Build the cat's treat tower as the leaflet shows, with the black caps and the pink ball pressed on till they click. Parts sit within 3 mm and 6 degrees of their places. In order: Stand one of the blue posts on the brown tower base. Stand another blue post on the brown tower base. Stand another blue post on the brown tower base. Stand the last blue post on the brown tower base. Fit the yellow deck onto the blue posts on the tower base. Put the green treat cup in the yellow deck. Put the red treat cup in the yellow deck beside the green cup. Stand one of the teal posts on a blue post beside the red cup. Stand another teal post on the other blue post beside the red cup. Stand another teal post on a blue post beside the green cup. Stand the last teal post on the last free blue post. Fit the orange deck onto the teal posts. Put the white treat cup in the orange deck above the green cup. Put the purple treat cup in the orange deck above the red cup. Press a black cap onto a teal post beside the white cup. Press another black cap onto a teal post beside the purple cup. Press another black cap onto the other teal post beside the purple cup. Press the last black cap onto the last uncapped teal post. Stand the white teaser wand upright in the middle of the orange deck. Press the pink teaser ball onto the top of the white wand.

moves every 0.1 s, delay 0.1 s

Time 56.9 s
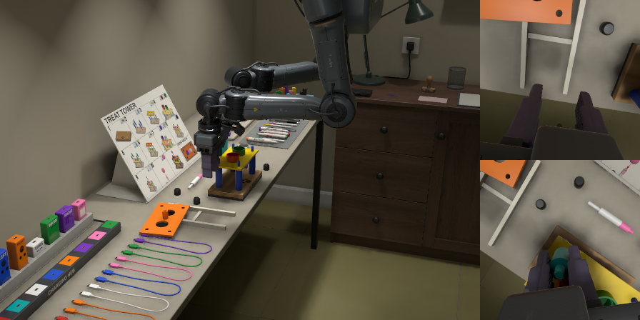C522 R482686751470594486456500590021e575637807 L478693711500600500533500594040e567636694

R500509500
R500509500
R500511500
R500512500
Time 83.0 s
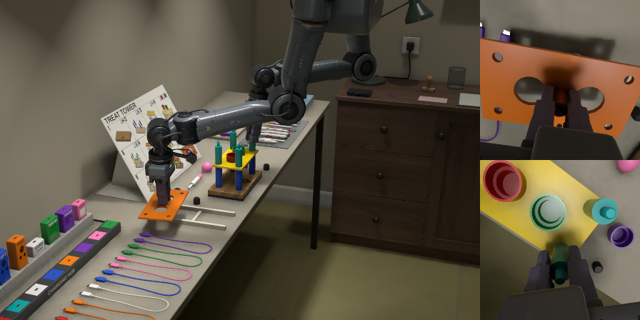C522 R510693779485599492455501590021e602637818 L445710697502600505520494598016e532637702

hold
R500501501500500500515
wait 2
R501501500
hold
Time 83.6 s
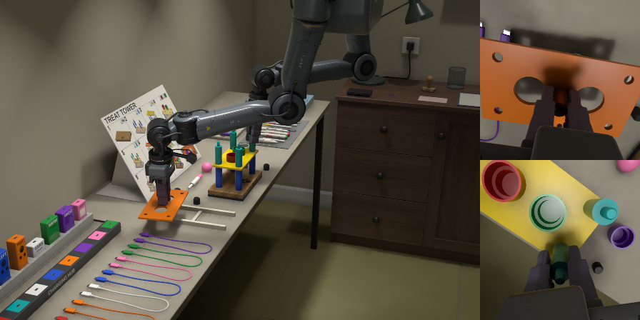C522 R510693779485598492455501589025e602637818 L445710697502600505520494598016e532637702

R500500500
R499497500 L500498501
R499485500 L504488505
R500472501500501500500 L510477511500501500500
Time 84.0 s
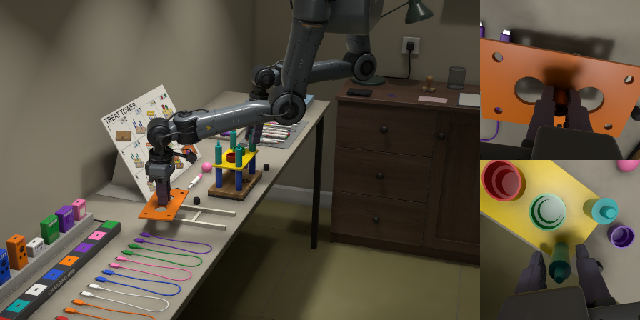C522 R510692779485599492455501589036e602637818 L445709698502600505520494598016e532637702

R499462508501504501500 L519471519499502500500
R499461518501507501522e494499519 L524467526500502501500
R499480533501512501500 L526466530501502504500
R497502544501516502500 L526466529501502506500
